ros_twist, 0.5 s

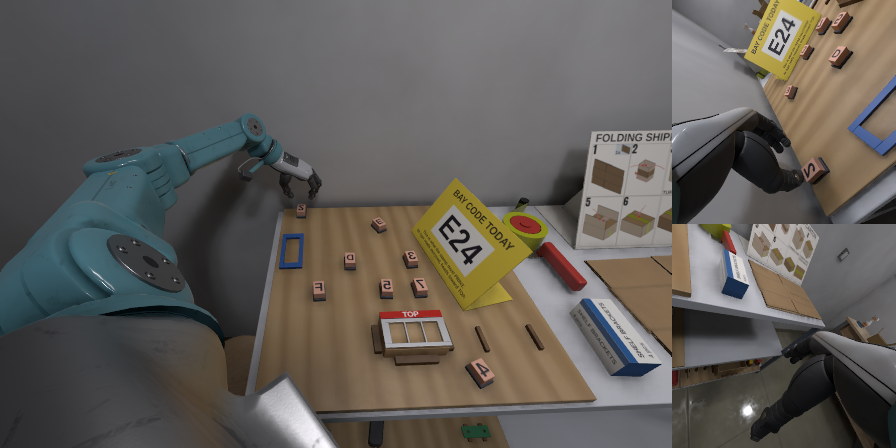R 488 -315 83, 0 0 -100, 100 0 0, 96, tips 15 -12 123, 21 106 124, 4 106 125. L 462 627 98, 16 19 -97, -78 62 -1, 39, tips 15 -20 124, 21 -74 126, 4 -74 125. Base. Head 49 41. Camera 109 65 553, 49 58 -65, 76 -65 0

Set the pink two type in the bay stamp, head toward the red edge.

right_twist: {linear: {x: 0.000, y: 0.000, z: 0.000}, angular: {x: 0.00, y: 0.00, z: 0.00}}
right_gripper: {position: 0.096}
right_thumb: {thumb_x: 0.000, thumb_y: 0.000, thumb_z: 0.000}
right_index: {index_x: 0.000, index_y: 0.000, index_z: 0.000}
right_middle: {middle_x: 0.000, middle_y: 0.000, middle_z: 0.000}
left_twist: {linear: {x: 0.002, y: 0.019, z: -0.060}, angular: {x: 0.01, y: -0.01, z: -0.03}}
left_gripper: {position: 0.040}
left_thumb: {thumb_x: 0.000, thumb_y: 0.000, thumb_z: 0.000}
left_index: {index_x: 0.000, index_y: 0.000, index_z: 0.000}
left_middle: {middle_x: 0.000, middle_y: 0.000, middle_z: 0.000}
cmd_vel: {linear: {x: 0.000, y: 0.000}, angular: {z: 0.000}}
head: {pan: 0.00, tilt: 0.00}
